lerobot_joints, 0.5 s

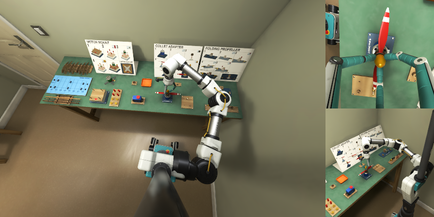R joints 98 15 -81 76 -89 100 -103, 566 47 131, 0 0 -100, 96 -27 1, 20, tips 0 -16 199, 14 9 199, -15 9 200. Torso joints 303. Base. Camera 98 6 942, 35 7 -93, 17 -98 0
{"j1.pos": 97.9, "j2.pos": 15.2, "j3.pos": -81.2, "j4.pos": 76.0, "j5.pos": -89.5, "j6.pos": 100.3, "j7.pos": -103.3, "grip.pos": 12, "thumb_x.pos": 0.0, "thumb_y.pos": -15.6, "thumb_z.pos": 198.8, "index_x.pos": 14.4, "index_y.pos": 8.8, "index_z.pos": 199.4, "middle_x.pos": -14.8, "middle_y.pos": 9.1, "middle_z.pos": 199.6, "t1.pos": 303.0, "forward.pos": 0.0, "left.pos": 0.0, "turn_left.pos": 0.0}

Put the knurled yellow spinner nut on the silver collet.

{"j1.pos": 97.1, "j2.pos": 15.6, "j3.pos": -81.5, "j4.pos": 76.4, "j5.pos": -89.9, "j6.pos": 99.7, "j7.pos": -103.2, "grip.pos": 3, "thumb_x.pos": 0.0, "thumb_y.pos": -2.2, "thumb_z.pos": 194.2, "index_x.pos": -3.6, "index_y.pos": -1.9, "index_z.pos": 192.1, "middle_x.pos": 3.3, "middle_y.pos": -2.5, "middle_z.pos": 192.2, "t1.pos": 303.0, "forward.pos": 0.0, "left.pos": 0.0, "turn_left.pos": 0.0}
